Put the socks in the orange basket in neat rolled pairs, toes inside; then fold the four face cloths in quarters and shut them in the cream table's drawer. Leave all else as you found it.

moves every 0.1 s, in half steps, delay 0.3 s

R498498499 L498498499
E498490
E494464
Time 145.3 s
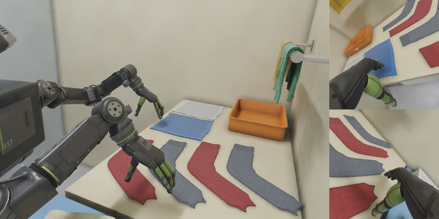C520 R495603386500600501599500488096t515488623i521606624m504606625r487607622l472604602e430583329 L487606514500600500401500512096t515512623i521394624m504394625r487393622l472396602e408597551

E488431
E483405
E482396
E484408
E489438
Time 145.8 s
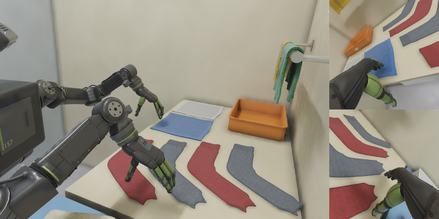C520 R495603386500600500599500488096t515488623i521606624m504606625r487607622l472604602e430583329 L487606514500600500401500512096t515512623i521394624m504394625r487393622l472396602e408597551

hold
hold
hold
hold
hold
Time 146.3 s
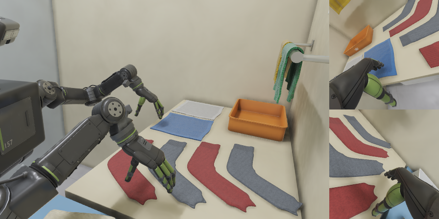C520 R495603386500600500599500488096t515488623i521606624m504606625r487607622l472604602e430583329 L487606514500600500401500512096t515512623i521394624m504394625r487393622l472396602e408597551

hold
E499500
E484493
E456480
E422464
E396452
L498496498 E387448
E398453
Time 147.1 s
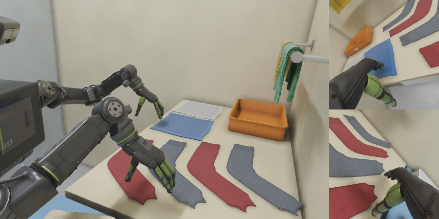C520 R495603386500600500599500488096t515488623i521606624m504606625r487607622l472604602e430583329 L487606514500600500401500512096t515512623i521394624m504394625r487393622l472396602e408597551

E427467
hold
hold
hold
hold
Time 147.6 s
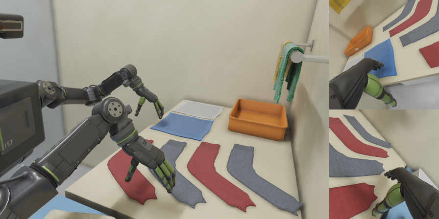C520 R495603386500600500599500488096t515488623i521606624m504606625r487607622l472604602e430583329 L487606514500600500401500512096t515512623i521394624m504394625r487393622l472396602e408597551

hold
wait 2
R497494499 L497494499
R497484499e500486500 L497482499e500486500
R497468499e500470500 L497468499e498470501
R499456496e500458500 L497454499e500458500
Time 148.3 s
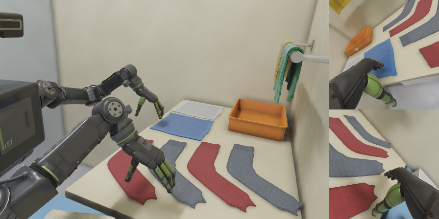C520 R495603386500600500599500488096t515488623i521606624m504606625r487607622l472604602e430583329 L487606514500600500401500512096t515512623i521394624m504394625r487393622l472396602e408597551

R499448496e500454500 L497446499e504456499
R497444499e503452501 L499444498e506454498
R497450499e501454502 L499450496e502456499
R497454499e500456500 L497454497e500456500
R497456499e500458500 L497456499e500458500
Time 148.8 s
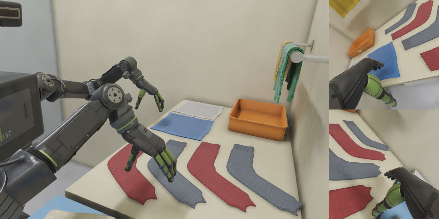C520 R495592386500600500599500488096t515488623i521606624m504606625r487607622l472604602e430572329 L487594514500600500401500512096t515512623i521394624m504394625r487393622l472396602e409587551

R497458499e500460500 L497456499e500460500
R497460499e500462500 L497458499e500460500
R497460499e500462500 L497458499e500460500
R497462499e500462500 L497460499e500462500
R499462498e500462500 L497460499e500464500
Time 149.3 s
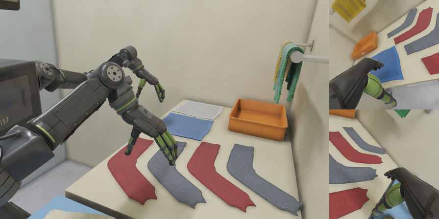C520 R495580386500600500599500488096t515488623i521606624m504606625r487607622l472604602e430561329 L487583514500600500401500512096t515512623i521394624m504394625r487393622l472396602e409575551

R499464496e500464500 L499464498e500464500
R497472497e497470499 L499472498e496468499
Le496482499
R497496499 L497496497
hold
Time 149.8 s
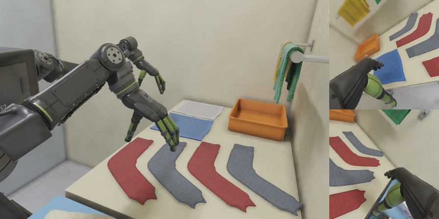C520 R495572386500600500599500488096t515488623i521606624m504606625r487607622l472604602e430553329 L487574514500600500401500512096t515512623i521394624m504394625r487393622l472396602e409567551

hold
hold
hold
L497496499 B503506495
B510516487
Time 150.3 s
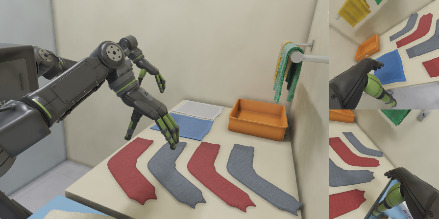C520 R495571386500600500599500488096t515488623i521606624m504606625r487607622l472604602e429551329 L487573514500600500401500512096t515512623i521394624m504394625r487393622l472396602e408565551

B517527478
B523537471
B528545465
B533550460
B534553458
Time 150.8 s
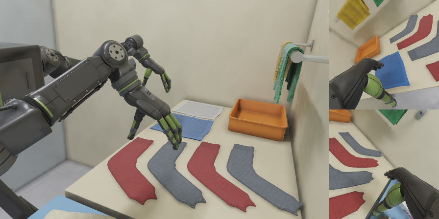C520 R498571386500600501599500483096t515488623i521606624m504606625r487607622l472604602e430551332 L496573515500600500401500516096t515512623i521394624m504394625r487393622l472396602e417565554

B534553457
B533551459
B530546462
B525539468
B520531475
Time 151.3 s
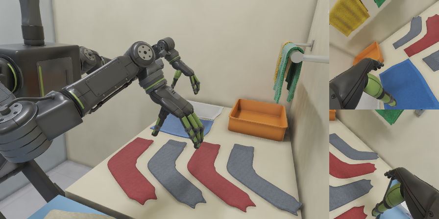C520 R514571391500600500594500467096t515488623i521606624m504606625r487607622l472604602e438551349 L534574518499600500405500532096t515512623i521394624m504394625r487393622l472396602e464565570

B513521483
B506510492
hold
hold
hold
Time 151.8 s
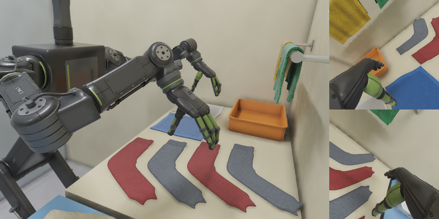C520 R522571392500600500591501459096t515488623i521606624m504606625r487607622l472604602e442551355 L553574517499600500408499540096t515512623i521394624m504394625r487393622l472396602e487565574

hold
hold
hold
hold
hold
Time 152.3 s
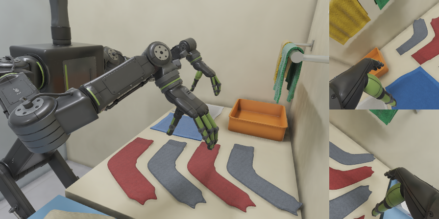C520 R522571392500600501591500459096t515488623i521606624m504606625r487607622l472604602e443551356 L552573517499600500408500540096t515512623i521394624m504394625r487393622l472396602e486565574

hold
hold
E505513
E515541
E526575
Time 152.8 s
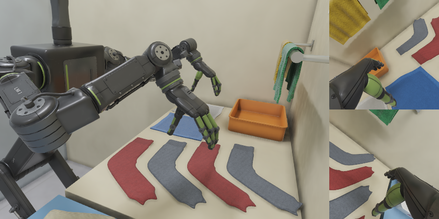C520 R521571392500600501591500459096t515488623i521606624m504606625r487607622l472604602e443551356 L552573517500600500408500540096t515512623i521394624m504394625r487393622l472396602e487565574

E536603
E541616
E539612
L497498499 E531589
E519555
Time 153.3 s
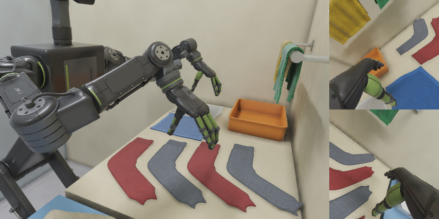C520 R522571392500600501591500459096t515488623i521606624m504606625r487607622l472604602e443551356 L552573517500600500408500540096t515512623i521394624m504394625r487393622l472396602e487565574

hold
hold
hold
hold
hold
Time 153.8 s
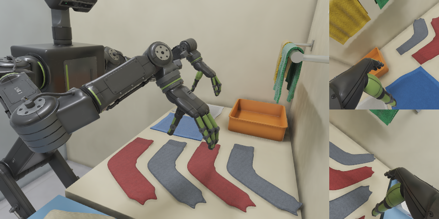C520 R522571392500600501591500459096t515488623i521606624m504606625r487607622l472604602e443551356 L552573517500600500408500540096t515512623i521394624m504394625r487393622l472396602e487565574

hold
R500498500t500506501i500494501m500493500r500493500l500495503 L497498497500502500500t500494501i500506501m500507500r500507500l500505503
R502500499500502500500t500512501i500488501m500488500r500488500l500491505 L498496494500504500500t500489501i500512501m500512500r500512500l500509505
R508500499t500513501i500486501m500488500r500488500l501491504 L496496491500506500500t500487501i500514501m500512500r500512500l501509504
R513502501500504500500t500512500i500489500m500488500r500488500l501490504 L497498486500510500500t500488500i500511500m500512500r500512500l501510504
R520504501500506500500t500512500i500489500m500488500r500488500l500492503 L497498482500514500500t500488500i500511500m500512500r500512500l500508503
R523506499499508498500t500512500i500489500m500488500r500488500l500485502 L496498480499518498500t500488500i500511500m500512500r500512500l500515502
R529508501499510498500t500512500i500489500m500488500r500488500 L496500476499522498500t500488500i500511500m500512500r500512500
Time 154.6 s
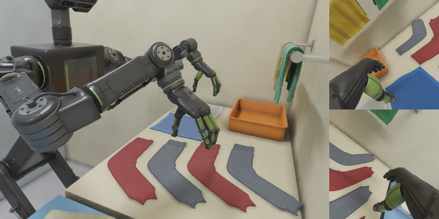C520 R523571392500600501591501458077t515501624i521591626m504594625r488594622l472595607e444550357 L552573515499600500410499543077t515499625i521409626m504406625r488406622l472405607e487565573

R531510502500510500500t500509500i500496500m500498500r500495500l500495499 L495500472500524500500t500491500i500504500m500502500r500505500l500505499
R535512501500510500500t500501500i500496500m500496500r500496500l500500499 L496500469500526500500t500499500i500504500m500504500r500504500l500500499
R534512499499512498500t500502500i500497500l500499500 L495502467500528500500t500500499m500501500l500501500
R532514500499512498500t501517497i500489498m500493499 L497504467500528500500t501485497i500511498m500507499
R533516502500512500500t500501500i500499500m500499500 L495504467500528500500t500498500i500501500m500502500
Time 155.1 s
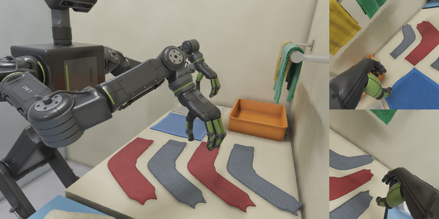C520 R531574392499600500587501451046t515518624i521578626m504579625r488578622l472579609e450550363 L551574509499600500420500559046t515483624i521422626m504421625r488422622l473421609e491567570

R530516501500512500500i500503500 L496506469499528498500
R530516501499512498500 L496508469499528498500
R528516499499512498500 L498508468500528500500i500498500
R526518500499512498500t500499500 L498508468500528500500
R523518499499512498500 L496510469500528500500
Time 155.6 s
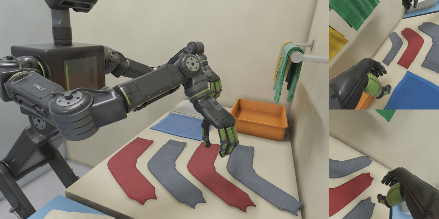C520 R541579393499600500581501442040t515520624i521574625m504575625r488576622l473578609e456550370 L551576501500600500438500578039t515480624i521426626m504425625r488424622l473422609e495570564

R523520499500512500500 L496510469500528500500
R521520498500512500500e518492529 L496512469500526500500
R522522500501512497500e515494526 L498514468499526498500
R519520499501512497500 L498516468499528498500
R516522498500512500500 L496516469500528500500
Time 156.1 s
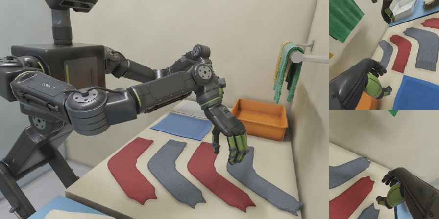C520 R548585393499600500574501433042t515518624i521575625m504576625r488576622l473578609e461550378 L551579493499600500461500592042t515482624i521425626m504425625r488424622l473422609e499572557

R516522498500512500500 L496516469500528500500
R514524497499512498500 L499518470500528500500
R511524495499512498500 L499520470500528500500
R509522496500510500500 L498520468499528498500
R507524497500510500500 L496522469499528498500
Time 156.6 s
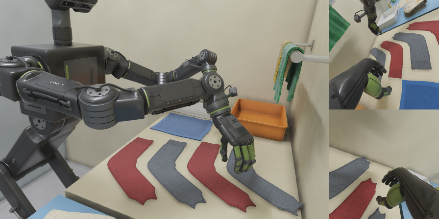C520 R554591393500600501566501425042t515518624i521575625m504576625r488576622l473578609e465550385 L551585484500600500485500599042t515482624i521425626m504425625r488424622l473422609e502574549

R507524495499510498500e511496528 L497522471500528500500
R507526495499510498500e509492529 L499522470500528500500
R504524494499508498500e511496528 L499526470500526500500
R503528497500506500500e511506532 L497532471500526500500
R503528497500506500500 L498538473499524498500
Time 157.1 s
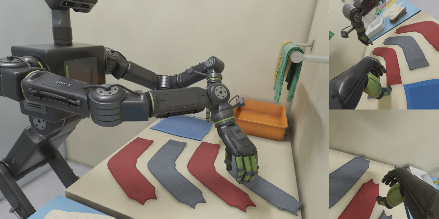C520 R557599392500600500558500419042t515518624i521575625m504576625r488576622l473578609e467550392 L551591477500600500512500599042t515482624i521425626m504425625r488424622l473422609e505575540

R501526497500506500500 L498546475499520498500
R499520498 L500548478500518500500
R497518499500504500500 L498544484500514500500
R497514499 L497536486499510498500
R496508500499502498500 L499524492499506498500
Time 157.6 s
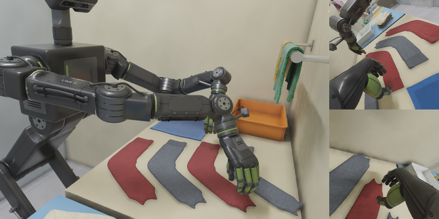C520 R559606391500600500553500416042t515518624i521575625m504576625r488576622l473578609e469552399 L552602469500600500533500594042t515482624i521425626m504425625r488424622l473422609e507577532

R496504500 L498512496502504499500
L497504497
hold
hold
hold
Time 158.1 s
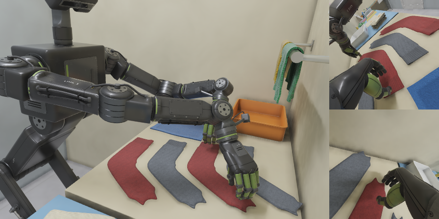C520 R560610391500600500552500415042t515518624i521575625m504576625r488576622l473578609e469553402 L552610467500600500540500592042t515482624i521425626m504425625r488424622l473422609e506579529

hold
L497496499
L496494500
hold
L496496500
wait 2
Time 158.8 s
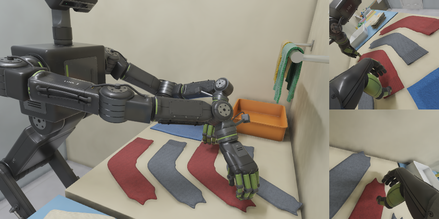C520 R560610391500600500552500415042t515518624i521575625m504576625r488576622l473578609e469553402 L551610467500600500540500592042t515482624i521425626m504425625r488424622l473422609e506579530

R493502503 L497502499
R491508506 L497506499
R492512507 L497512499
R493512509 L497514499
R493512509 L497512499
R492510507 L497508499
R493504505
